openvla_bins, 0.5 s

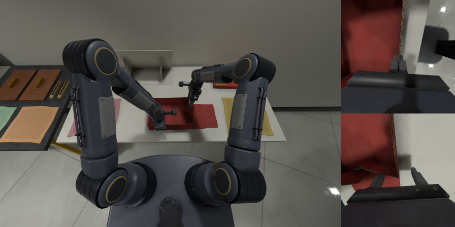R 130 -88 891, -11 50 86, -2 -86 51, 73. L -37 78 788, 21 46 86, 3 88 -48, 2. Base. Head 0 60. Camera 777, 0 -50 -87

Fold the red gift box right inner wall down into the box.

159 128 128 128 128 128 255 128 128 128 128 128 128 7 128 128 128 128 128
